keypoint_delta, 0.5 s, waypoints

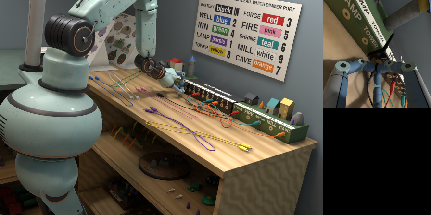R 154 504 1684, 72 50 49, 69 -44 -57, 9, tips 0 -14 132, 8 4 130, -12 8 132. Base. Camera 539, 4 34 94, 99 -11 0

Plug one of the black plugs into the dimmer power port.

R505501503507497495494505505t500507497i495497497m509494494 B500500500
